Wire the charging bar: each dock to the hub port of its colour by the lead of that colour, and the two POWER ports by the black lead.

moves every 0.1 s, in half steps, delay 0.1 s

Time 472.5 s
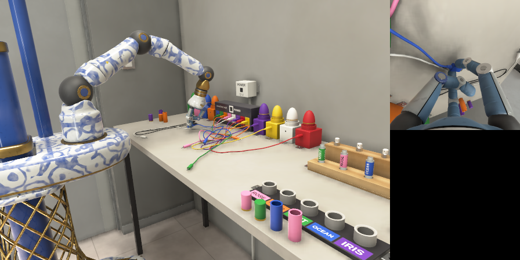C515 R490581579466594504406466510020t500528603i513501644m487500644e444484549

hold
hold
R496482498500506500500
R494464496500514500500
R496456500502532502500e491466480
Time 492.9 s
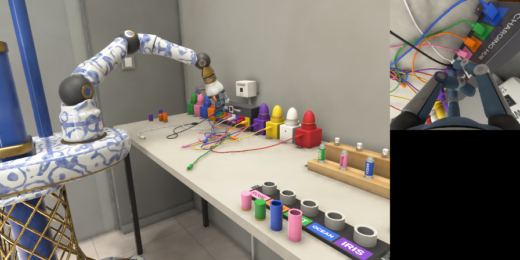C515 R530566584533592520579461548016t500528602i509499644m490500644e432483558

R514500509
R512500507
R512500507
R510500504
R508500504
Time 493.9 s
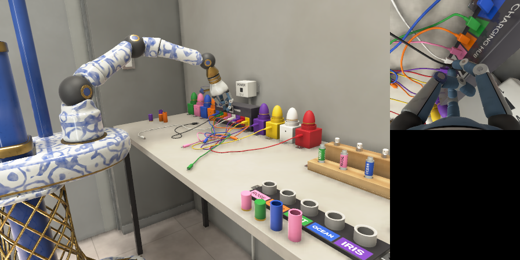C515 R534566586533592520579462548016t500528602i509497644m490498644e436487558

R512500507513500481500
R512498505513500481500
R512498505509500484500
R508500504504500490500
R506500502
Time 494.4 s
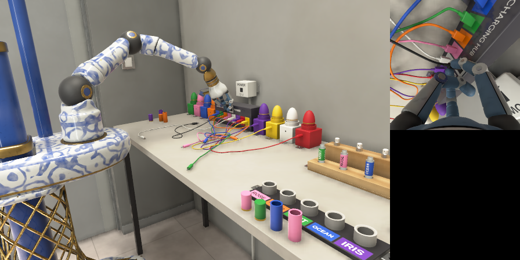C515 R535566587544586527573448544019t500528602i510494643m490492642e433483557

R502500500
R496500498500500498500
R494498496
hold
R498498498
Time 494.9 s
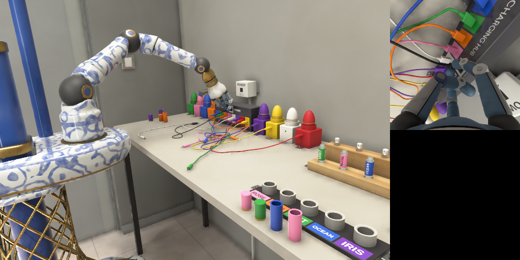C515 R534566586545585527573447544017t500528602i510497644m490495643e432481557

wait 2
Ri501503499m498503500
Ri511506499m489506499
Ri511506499m489506499
Ri512506499m487507500
Ri504506502m495507503
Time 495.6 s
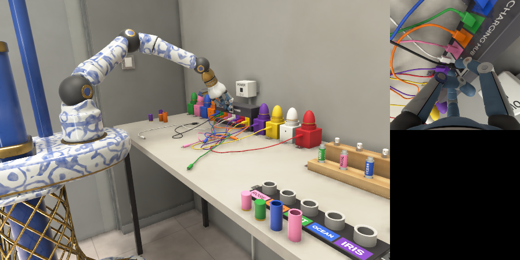C515 R534566586545585527573447544027t500528602i518502643m482501642e432481557

Ri499505503m501506504
Ri496504503m504505503
Ri496502502m505503502
Ri497501501
Ri498501501
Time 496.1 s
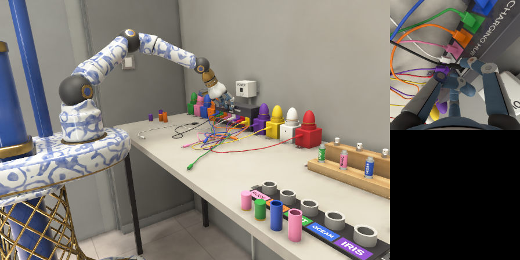C515 R534566586545585527573447544029t500528602i518509646m482509646e432481557

hold
hold
R484492491496502506500
R471490483493504512500
R475502485496502510500
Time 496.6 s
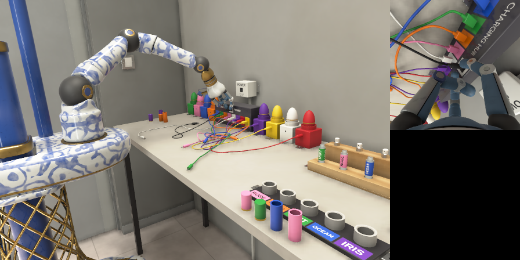C515 R531565584542587525575451544028t500528602i517509647m483509647e430480557

R490520492498500506500
R500518496t500500499
R500508500
hold
Rt500500501
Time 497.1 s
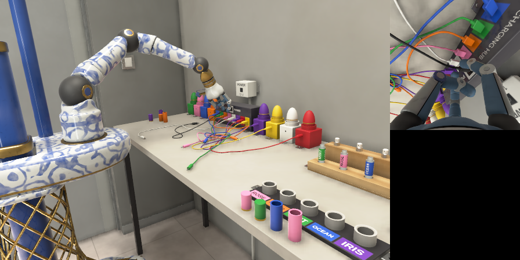C515 R530568583540589524576454545028t500528601i516509647m483509647e430481557

hold
hold
Ri497498500m503499500
Rt500500499
hold
Ri497499500m503498500
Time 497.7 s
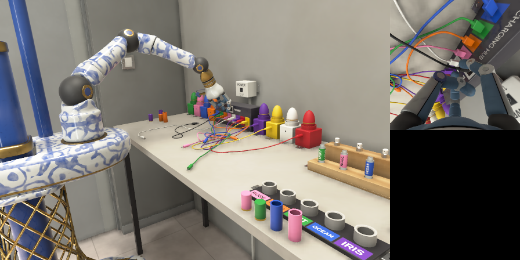C515 R530568583540589524576454545025t500528602i514508647m486509647e430481557

Rt500500501i497499500
Rt500500501i497499500m503498500
Ri497498500m503498500
Ri497498500
Rt500500499m503498500
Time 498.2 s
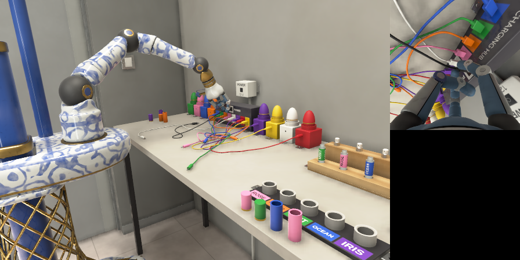C515 R530568584540589524576454545019t500528603i511506647m490506647e430481557

Ri497498500
Rt500500499i496498499
Rt500499500i495498498m503498499
Rt500500501i494498497m504498498
R504498502i493498495m505498497
R510498506m506498496
R512498507i493499495m507499496
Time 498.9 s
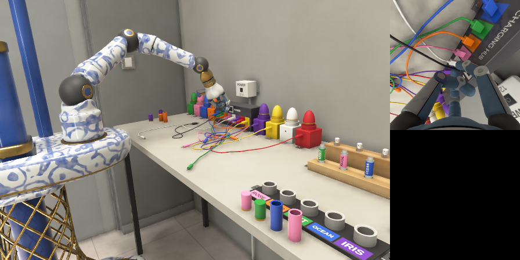C515 R530567584540589524576454545016t500528603i509503646m490503647e431482558

R512498507i493503496m508502497
R508498504i492507498m508507499
hold
hold
hold
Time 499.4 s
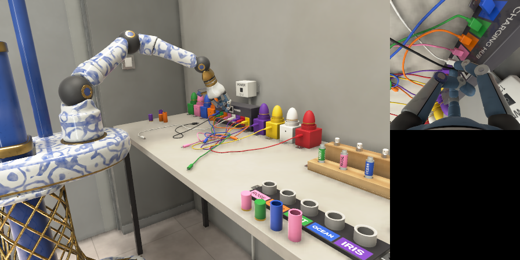C515 R531567585540589524577454545015t500528603i509502645m491502646e432482558

Rt500500499i489496493m510497494
Ri482493486m516494488
Ri482493487
Ri483497489m515498490
Ri484499491m515500492
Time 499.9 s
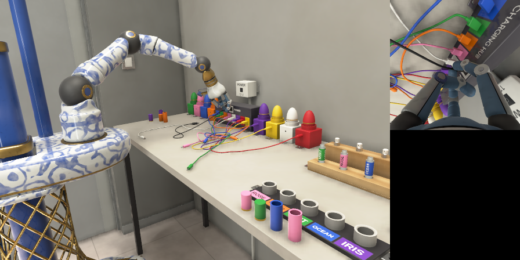C515 R532567585540589524576454545014t500528602i508498642m492499643e432483558

hold
hold
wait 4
R506498502
R510498506
R514500509
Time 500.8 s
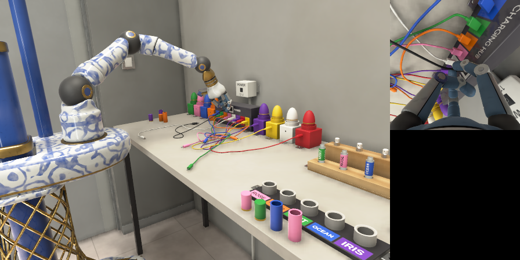C515 R533567585540589524576454545014t500528602i508497642m491498643e432483558

R516500509
R514500507
hold
hold
R500500500
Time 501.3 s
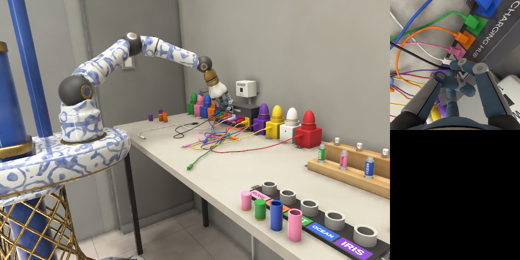C515 R534567586539589524577454545017t500528602i508493640m491493641e434485558

R492500496
R486500491e490482494
R486498491
R490498494
hold
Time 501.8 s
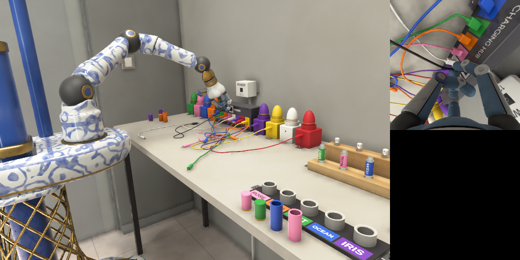C515 R532567585540588524576453545014t500528602i508501643m491501644e432481557

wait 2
Ri512507500m489506499
Ri511506499
Ri511506498m489506498
Ri511507502m490507501
Ri504504504m497504503
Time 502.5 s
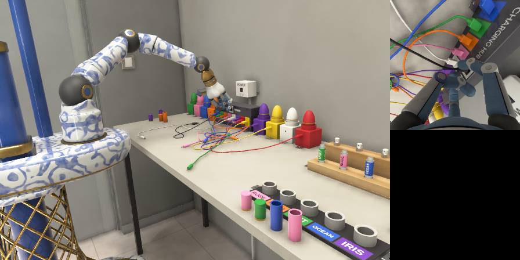C515 R531567584540589524576453545029t500528602i518507641m481507642e431481557

Ri500502505m501502504
Ri497500503
Rm503500501
Rt500500501
Ri499500500
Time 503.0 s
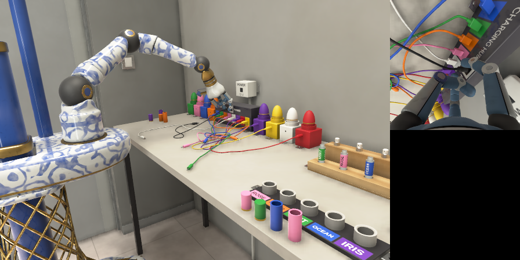C515 R531567584540589524576454545032t500528602i519510646m481511646e431481557

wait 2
R479490487500502500500
R455482480500504500500
R426472498500508500500
R408474530498512502500
R405490561498516504500
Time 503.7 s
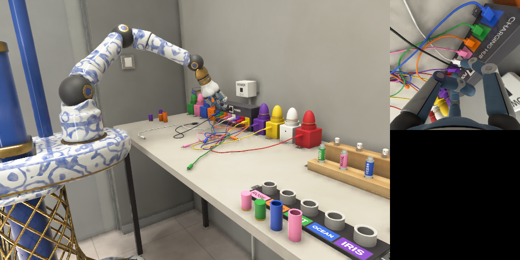C515 R520563583541588523578453542031t500528603i518510646m481511646e418474558

R406508584498518504500
R411520592498518504500
R416524588498516504500e415572554
R439526565498512504500e425594554
R460528544500508502500e440606549
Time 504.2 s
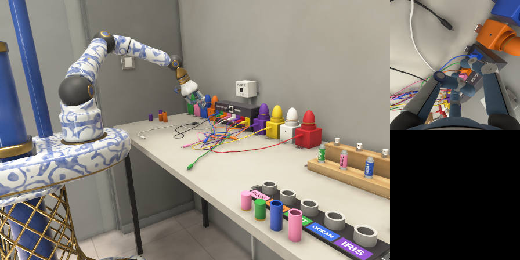C515 R497566604540590514585457530031t500528603i518510646m481511646e396488571

R477530527500506502500e452636546
R479526525500502500500e460666538
R483516521e473620519
R492504510502498500500e494548506
R500498498502498500500e498504500
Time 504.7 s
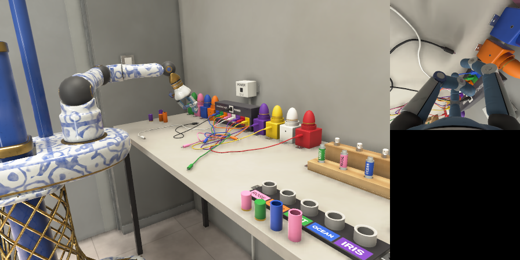C515 R491572610541591512587458527031t500528603i518510646m481511646e388516578

Re500498500
hold
hold
hold
hold
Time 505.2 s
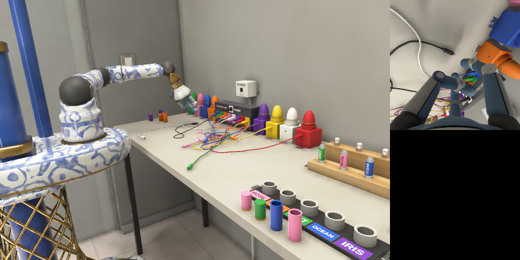C515 R491572610540591513586458527031t500528603i518510646m481511646e387517578

R502500500
hold
hold
R500500498
hold
R500500500
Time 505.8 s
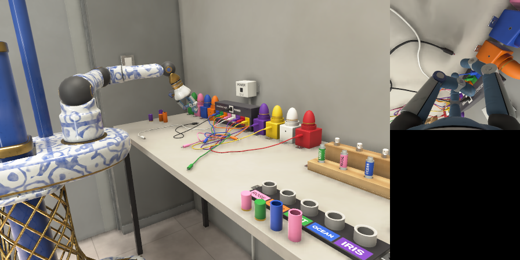C515 R491572610540591513586458527031t500528603i518510646m481511646e388517578

R494492496500498500500
R483476485500494500500
R465456472500488500500
R450434460500482500500
R440422451500476500500
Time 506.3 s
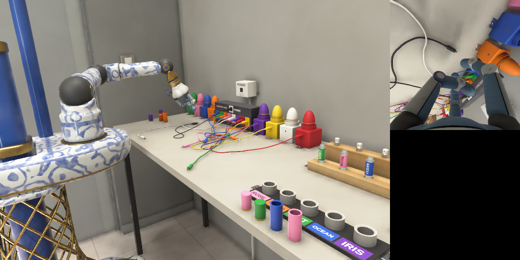C515 R486566606540590516584457533031t500528603i518510646m481511646e380510576

R438420449500474500500e443442475
R446432455500478500500e453454476
R463452470498486502500
R479470483
R490486492
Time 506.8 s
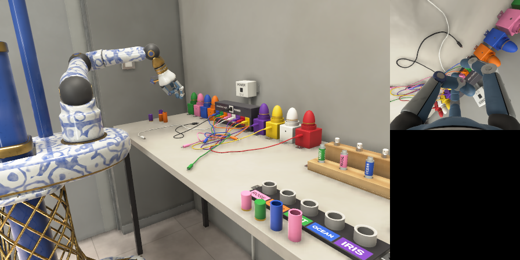C515 R473549595536590523577457547031t500528603i518510646m481511646e369499571

hold
R500498500500500500500
hold
R502500500
R508504500504498500500
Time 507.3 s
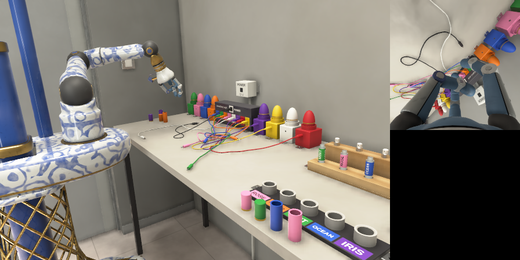C515 R472548595536591522577458547031t500528603i518510646m481511646e369499571

R522512499510496500500e522482501
R540520496516494501500e538464498
R555524491524492499500e554448495
R565526485530494495500e569436487
R571526475532500492500e579424476
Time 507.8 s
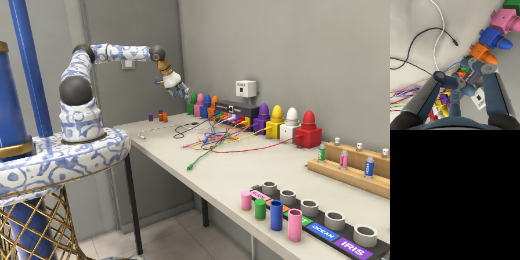C515 R481553594534586537575451545031t500528603i518510646m481511646e377492570

R574524466533506488500e588416462
R572520451531512481500e593408446
R565516439523520479500e590406428
R551514440511528481500e578406414
R530508465497532486500e550424418
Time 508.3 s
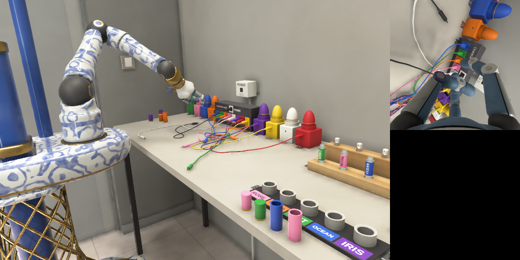C515 R501558583553568552569431520031t500528603i518510646m481511646e404465554

R508502504486532493500e519446439
R484500535480528501500e500466460
R462498548478526509500e491476472
R442496547479522515500e489482477
R424496542481518519500e489484479
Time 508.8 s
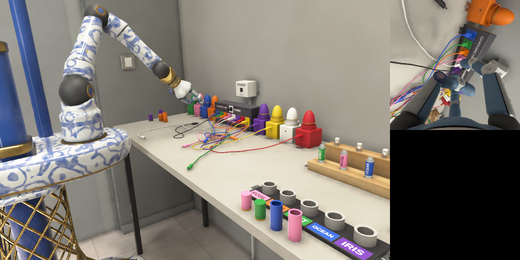C515 R495558589561575526574435514031t500528603i518510646m481511646e405456543

R412496538481512523500e491484480
R410494532483508525500e495486482
R417492524485504525500e497490486
R427492519487502521500e497492488
R443494513491502516500
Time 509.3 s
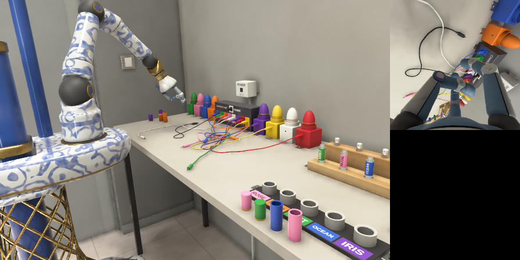C515 R473556597546588511587453517031t500528603i518510646m481511646e402453539

R466496506496500510500
R486498501498500506500
hold
hold
hold
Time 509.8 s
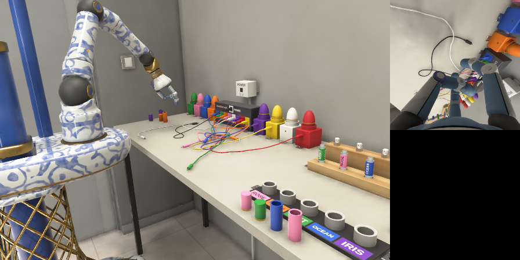C515 R468556597541591508589458518031t500528603i518510646m481511646e402452538

R510522504
R523544511
R555556531
R582558546
R594562551500498500500
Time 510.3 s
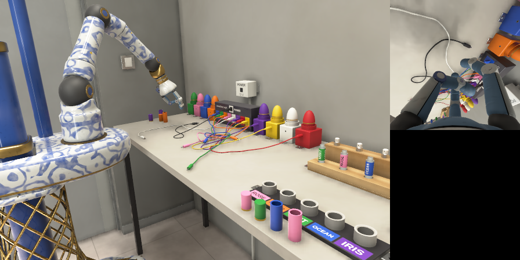C515 R478566603541591508589458517031t500528603i518510646m481511646e410461549

R586562544
R555556529
R523546511
R504526502
hold
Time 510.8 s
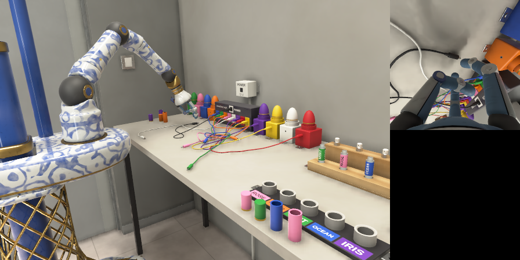C515 R490579610541591508589458518031t500528603i518510646m481511646e420474557

hold
hold
R492506504
R488514507500502498500
R488524507
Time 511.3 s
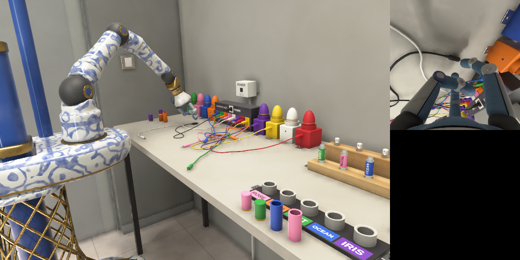C515 R489581611542591508589458518031t500528603i518510646m481511646e419475558

R494530506500502500500
R498530502500502500500
R500524500
R498514500
R500508500
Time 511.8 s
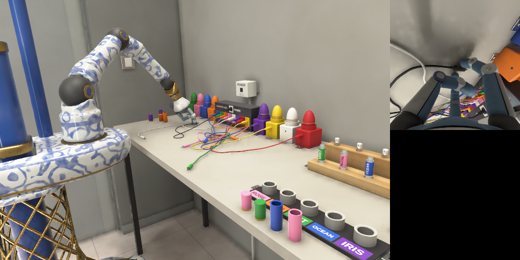C515 R488587611542590508589457516031t500528603i518511646m481511646e419479561

Ri500500501
Rm501499501
Ri500499502
Ri501499502m502498502
Rm502498501
R502502498500498500500i502499501
R502500498i502500500
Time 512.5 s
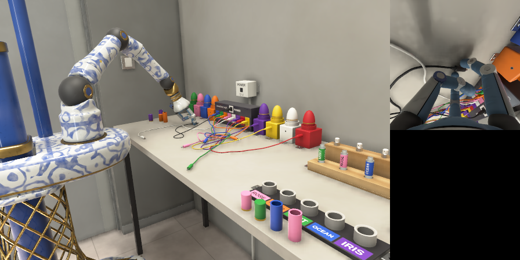C515 R488587611542590508589457516030t500528603i518510648m482510648e418478561

R502500498500498502500
Ri499502498m498502498
Ri499501499m497503497
Rm496503497
R500500500m499501500
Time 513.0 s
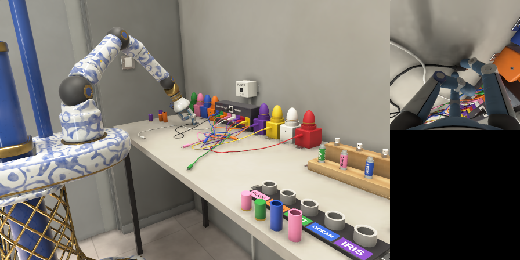C515 R488587611542591508589458518030t500528603i518511646m482510646e419478561

hold
Ri497498500m504497502
Ri482489493m516490496
Ri482489493m517490494
Ri482489491m517490493
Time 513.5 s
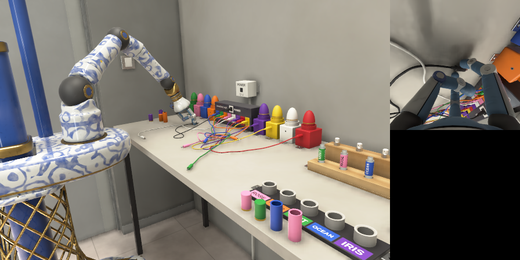C515 R488587611542591508589458518020t500528603i511506645m488507645e419478561

Ri480491489m520491490
Ri479493488m520492489
Rm519494489
Ri480496488
hold
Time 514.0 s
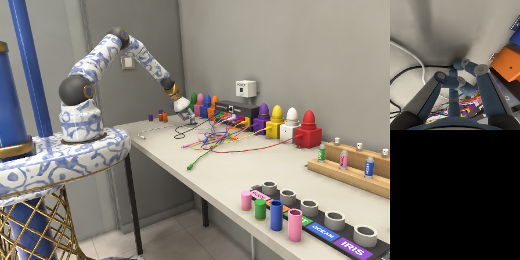C515 R489586611542590509589457517016t500528603i509500644m489502645e419478561

Rt500500499
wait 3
R498488498
R498474498
R500470500
R502478500
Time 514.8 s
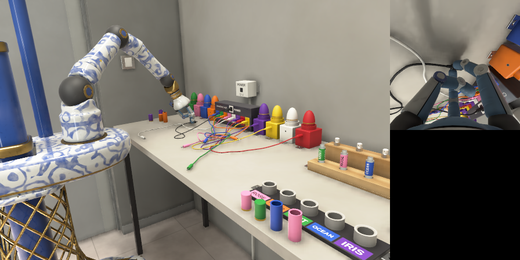C515 R488582611542591509589458518016t500528602i509499644m490501644e419475559

R502488500
hold
hold
hold
R496480498
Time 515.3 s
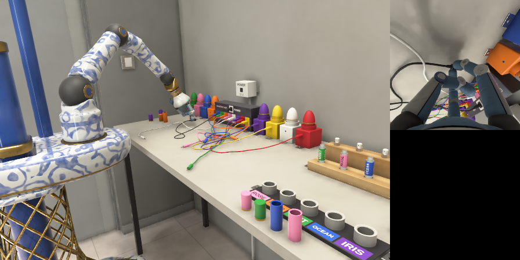C515 R488581611542591508589458518016t500528602i509499644m490501644e419475558

R496456492500498500500
R515436481500494500500
R540428468500492500500
R562432461500488500500
R572440457498486500500
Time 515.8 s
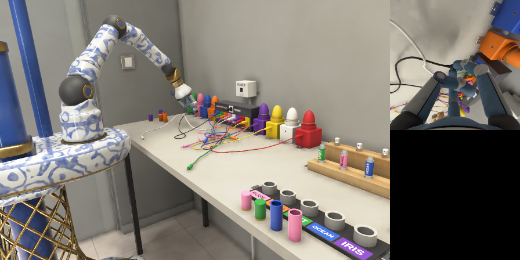C515 R495566605541590511587457523016t500528602i509499644m490500644e422466549

R580448456498486500500
R582452456500486500500
R582454456502486498500
R584454458502486498500
R586456460500486498500
